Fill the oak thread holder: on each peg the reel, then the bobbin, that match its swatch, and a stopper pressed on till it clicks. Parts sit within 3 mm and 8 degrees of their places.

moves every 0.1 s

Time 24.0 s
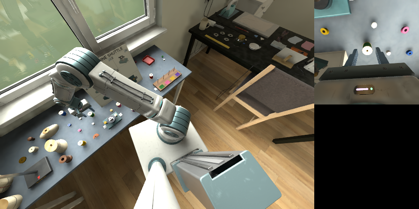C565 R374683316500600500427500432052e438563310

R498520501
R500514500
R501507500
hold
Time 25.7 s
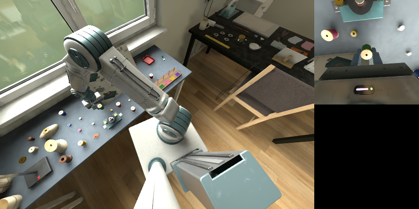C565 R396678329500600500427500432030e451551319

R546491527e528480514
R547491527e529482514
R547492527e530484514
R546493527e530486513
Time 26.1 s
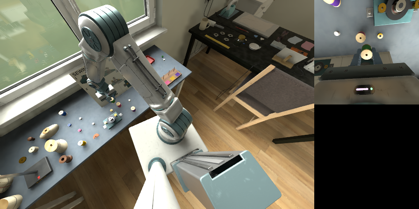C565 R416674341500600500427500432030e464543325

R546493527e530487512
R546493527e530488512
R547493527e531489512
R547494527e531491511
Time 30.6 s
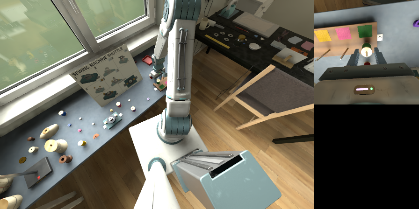C565 R497678389500600500427500432044e515544351

R501475525502502502500
R501485544503503502500
R502496554504503503500
R503502555505503503497
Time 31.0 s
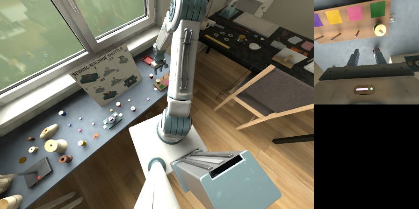C565 R497673407496600505424500435044e519545352

R505504554505503503497
R506505555504503503500
R508504555504504504500
R510504554505504504500
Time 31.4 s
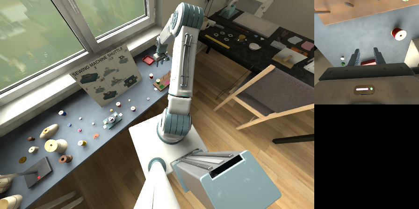C565 R499675428492599510421500439041e523557361

R511504554505503503500
R512504554505503503500
R514504553505503503500
R515504552505503503500
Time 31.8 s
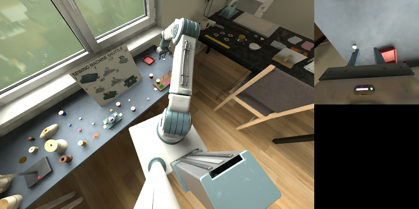C565 R505677455488598518418500443041e527572369

R513504549505503503500
R512504543504503502500
R509503531503502501500
R506501519502501501500
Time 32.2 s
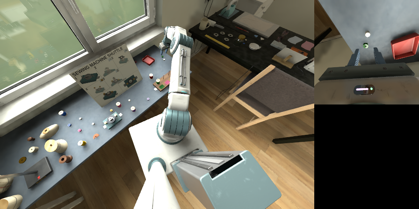C565 R509678471485596523416500446041e527590375

R503500510
hold
hold
hold
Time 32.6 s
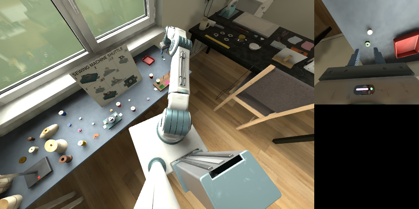C565 R510678473485596523416500446041e526594376

R498511502
R495522504
R494527504
R496523503
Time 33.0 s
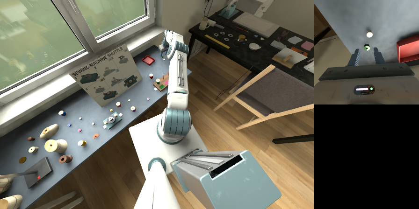C565 R508687474485596523416500446041e524601377

R498517501
R499510501
R500504500
hold
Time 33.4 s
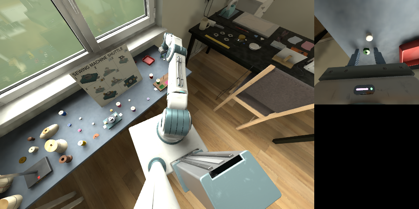C565 R508691474485596523416500446041e523606378

hold
R500500501500500500468
R500500500
R500500500
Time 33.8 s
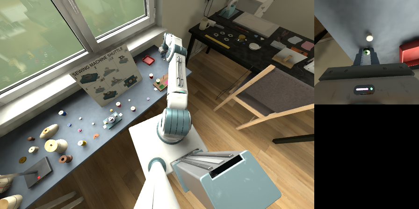C565 R508691474485596523416500446019e523606378

hold
R500498498
R498490490
R497481480500499500500
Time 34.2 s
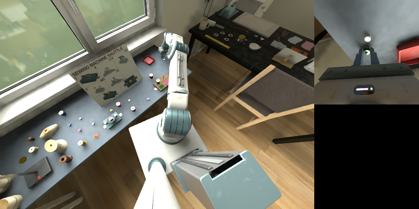C565 R507688471485596523416500446019e524601377

R496478466500498500500
R494480455500497500500e517439483
R493482449499497500500
R492484446499497500500
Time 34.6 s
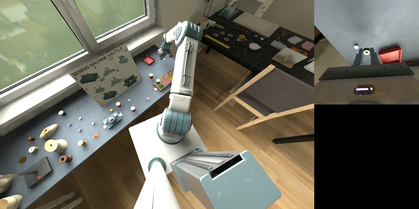C565 R505680452484596523418501443019e530575370

R492486445499496500500
R492487445499496500500
R492488446499496500500
R492489445499497500500
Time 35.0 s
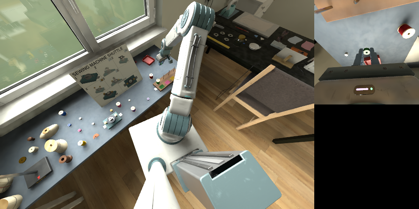C565 R502674429483596523421501438019e532556359

R492490445499497500500
R492490445499496500500
R492491446499496500500
R492492446499497500500
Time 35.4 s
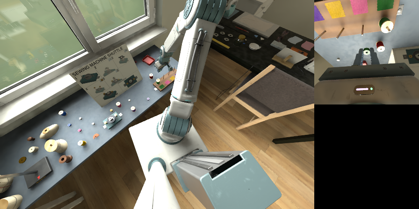C565 R499670405482596522425501434019e530542348

R493494452499497500500
R494495460499497501500
R497497472
R498498482500499500500
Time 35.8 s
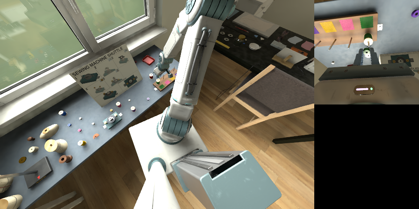C565 R498668389481596520427500432019e529535339

R498499491
hold
hold
hold
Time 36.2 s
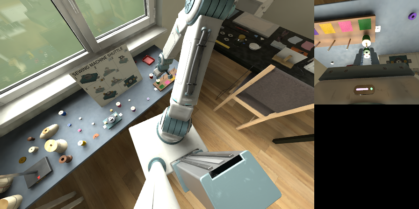C565 R497667388481596520427500432019e528534338

R500501500
R500503500
R500504500
R499505500
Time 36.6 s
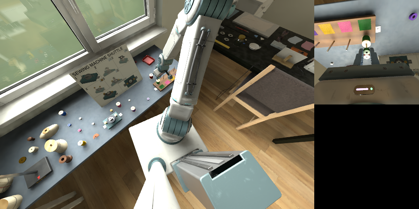C565 R497669388481596520427500432019e528535339

R500505500
R500506500
R500506500
R500505500
